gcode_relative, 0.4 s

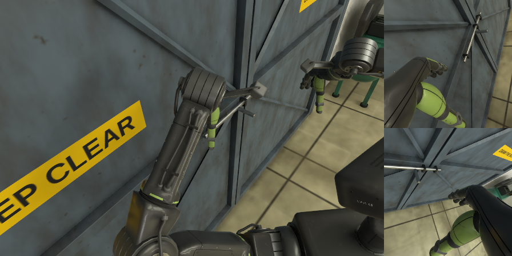R 426 -9 1315, 0 0 -100, 100 0 0, 96, tips 15 -12 123, 21 106 124, 4 106 125, -13 107 122, -28 104 102. L 283 320 1366, 0 0 -100, -100 0 0, 96, tips 15 12 123, 21 -106 124, 4 -106 125, -13 -107 122, -28 -104 102. Camera -194 363 1835, 72 0 -70, -7 -100 -7

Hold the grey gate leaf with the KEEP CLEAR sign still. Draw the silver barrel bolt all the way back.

T1 G91 G1 X8.0 Y1.6 Z-5.6 A1.4 B0.2 C-1.5 S79.6
T1 M100 (thumb) 0.0 12.0 1.0
T1 M100 (index) 0.0 -13.4 1.1
T1 M100 (middle) 0.0 -12.0 0.0
T1 M100 (ring) 0.0 -12.0 0.0
T1 M100 (little) 0.0 -9.0 5.0
T2 G91 G1 X7.6 Y4.4 Z-4.0 A0.9 B-2.9 C-1.5 S93.9
T2 M100 (thumb) 0.0 -4.0 1.0
T2 M100 (index) 0.0 5.0 1.0
T2 M100 (middle) 0.0 5.0 0.0
T2 M100 (ring) 0.0 5.0 0.0
T2 M100 (little) 0.0 3.0 2.0
